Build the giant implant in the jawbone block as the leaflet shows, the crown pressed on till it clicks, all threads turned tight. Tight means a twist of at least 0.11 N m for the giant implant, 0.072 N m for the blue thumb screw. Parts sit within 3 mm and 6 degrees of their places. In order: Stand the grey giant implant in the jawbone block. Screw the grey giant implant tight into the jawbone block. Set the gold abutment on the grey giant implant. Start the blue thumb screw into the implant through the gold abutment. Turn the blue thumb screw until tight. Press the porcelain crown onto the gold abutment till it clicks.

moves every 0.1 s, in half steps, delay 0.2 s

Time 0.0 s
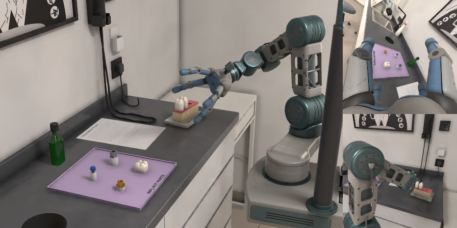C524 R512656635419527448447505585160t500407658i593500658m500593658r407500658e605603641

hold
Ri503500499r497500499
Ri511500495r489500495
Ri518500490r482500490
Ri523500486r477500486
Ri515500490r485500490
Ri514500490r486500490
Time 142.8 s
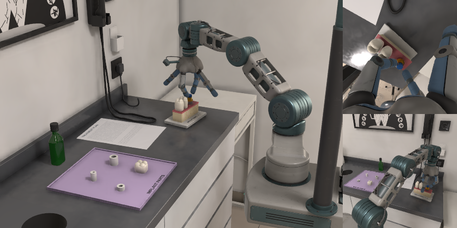C524 R514687730500600500546500589025t500478658i624500638m500522657r376500638e561629676

R499500501500396500500
R504504504500388500500
R499502499499386501500
R497500497499386501500
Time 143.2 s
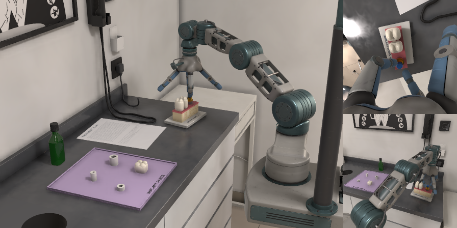C524 R514687730500600501475500597025t500478658i624500638m500522657r376500638e563633680

R500500500499386499500
R500500500499386499500
R499500499500386500500
R501500499500386500500
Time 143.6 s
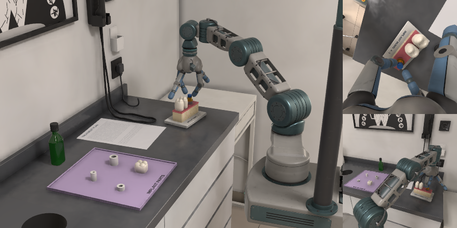C524 R513687730500600500411500546025t500478658i624500638m500522657r376500638e562631682

R503500500500386500500
R499500499499386499500
R499500499499386499500
R500500500500386500500
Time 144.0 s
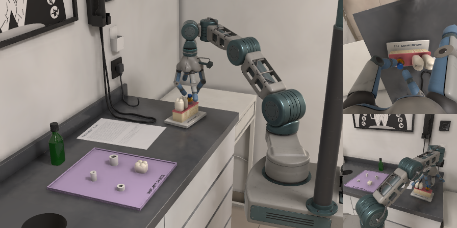C524 R514687730500600500407500464025t500478658i624500638m500522657r376500638e560631685

R500500500500384500500
R500500500500384500500
R499502499500386500500e496500502
R501504499500386500500e504504501
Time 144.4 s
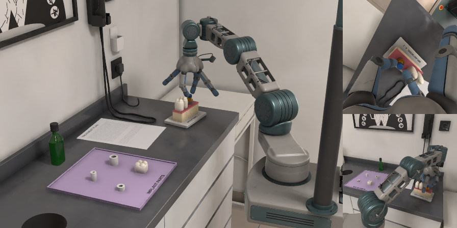C524 R513687730500600500465500406025t500478658i624500638m500522657r376500638e557631686

R504504501501386499500e507506501
R500506500501386499500
R500510500500386500500e504510504
R500510500500384500500e504508504
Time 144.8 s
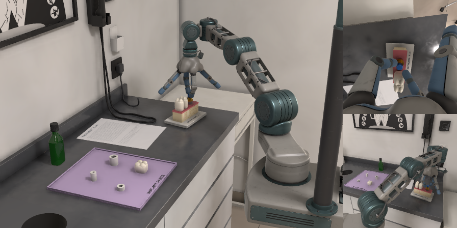C524 R514688730500600500546500411025t500478658i624500638m500522657r376500638e558632687

R501506501500392500500e506508503
R499502501500432500500
R499500499500474500500
hold
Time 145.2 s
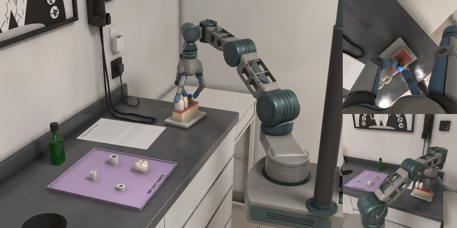C524 R514690730500600500593500463025t500478658i624500638m500522657r376500638e558634687

hold
hold
Rt500506499m500496500
R500500500499502501500
Rt500506500m500495500
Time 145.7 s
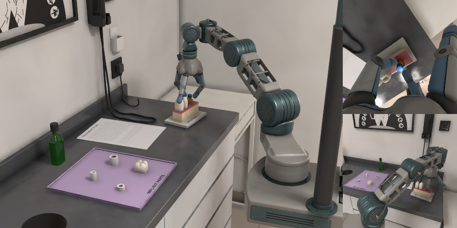C524 R514690730500600500593500464023t500479658i624500638m500521657r376500638e558634687

R501500501500504500500t500500501m500495500
R500500500501506499500t500499500m500495500
R500500500500516500500t500503498m500497498
R500500500500554500500t500505498i497500502m500497498r503500503
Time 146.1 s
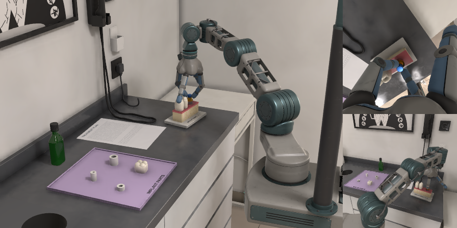C524 R514690730500600500592500462016t500482658i624500638m500517658r376500638e559634687

R500500500500594500500t500506498i496500504m500496497r505500504
R500500500500614500500i495500505r505500504
R500500500500618500500i493500505r504500504
R499500499500618500500i496500503m500495498r507500505
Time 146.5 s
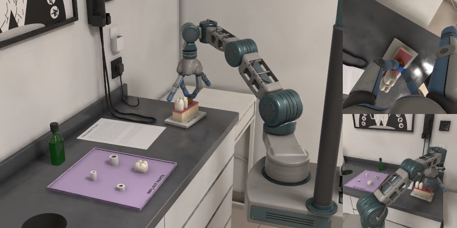C524 R514690730500600500556500417014t500484657i620500642m500517657r380500642e560634686

R499500499500618500500
R499500499500618500500t500503499i496500503r504500503
R499500499500618500500r503500502
R499500499501618499500
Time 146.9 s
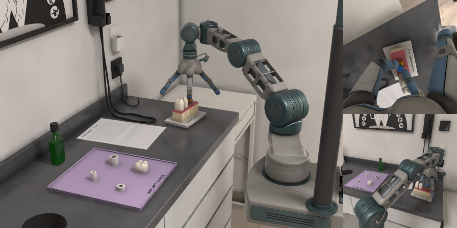C524 R514690730500600500473500404014t500484657i616500645m500517657r387500647e563633684

R500500500501618499500
R500500500500618500500
R500500500501616501500
R499500501500612500500e495504482
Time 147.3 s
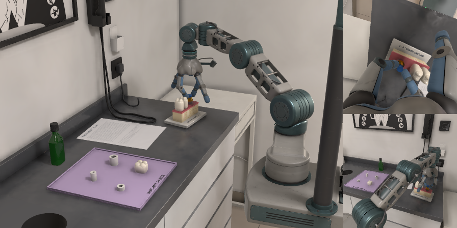C524 R514690730500600500409500458014t500484658i613500647m500517657r388500648e564633681

R499500501500606500500
R497500500500606500500
R499500501500612500500e474508487
R499500501500618500500
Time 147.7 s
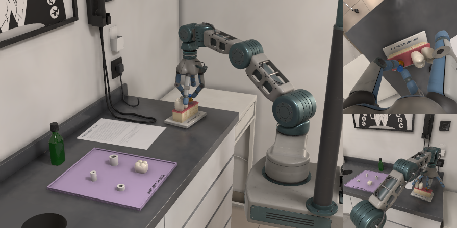C524 R514690730500600500407500536014t500484658i612500647m500517657r388500648e562632678

R499502499500618500500
R500500500501618499500
R499502499501618499500
R497502500501618499500
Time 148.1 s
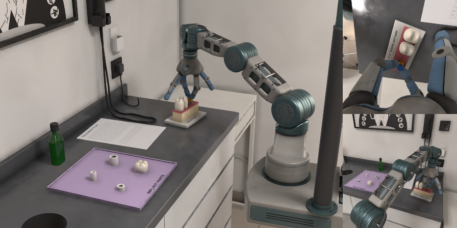C524 R514690730500600499467500594014t500483658i612500647m500516657r388500648e557634676

R499500501501618499500
R499500501501618499500
R499500501500618500500
R499502501500618500500
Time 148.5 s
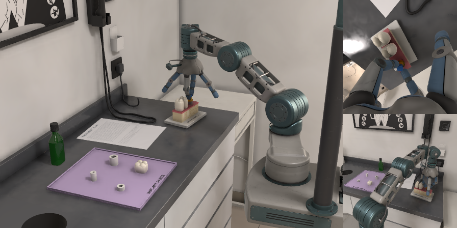C524 R514690730500600500550500586014t500483658i612500647m500516657r388500648e551634676

R499502501500618500500e475498504
R499500501501618499500e486500501
R501500501501618499500e496498499
R500500500500618500500e500502500
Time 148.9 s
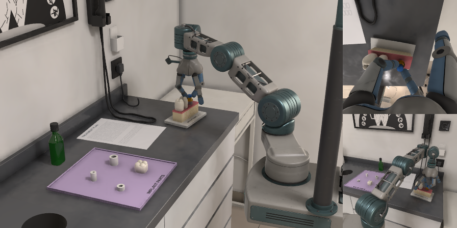C524 R514690730500600500598500518014t500484658i612500647m500517657r388500648e546634677

R501500501500618500500e503498500
R501500501500618500500e500498500
R500500500500620500500e497500500
R500500500500620500500e496502502
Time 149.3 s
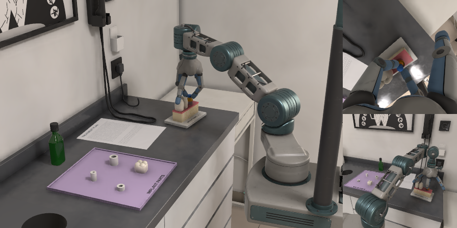C524 R514690730500600500578500437014t500484658i612500647m500516657r388500648e546634677

R501500501500618500500e493500502
R500500500500584500500
R499500499500538500500
hold
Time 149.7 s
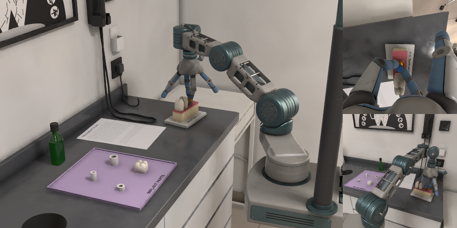C524 R514690730500600500510500401014t500484658i612500647m500517657r388500648e544634677

hold
Rt500503499m500497499
R499500499500496500500t500501500m500499500
R499500499500494500500t500498500m500502500
R499498499500486500500t500496500m500504500
